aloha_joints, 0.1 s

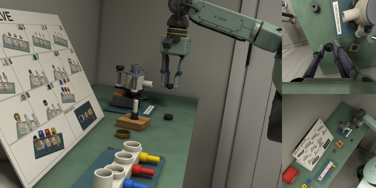R joints 104 106 -73 95 -73 104 -81, 517 -403 91, 0 -1 -100, 97 -24 1, 24. Torso joints 562. Base. Camera 410 593 261, 19 -96 -21, -97 -22 10
[1.822, 1.846, -1.282, 1.664, -1.265, 1.816, -1.411, 0.20, 0.562, 0.000, 0.000, 0.000]

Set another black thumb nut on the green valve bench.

[1.863, 1.813, -1.321, 1.720, -1.285, 1.771, -1.267, 0.17, 0.562, 0.000, 0.000, 0.000]
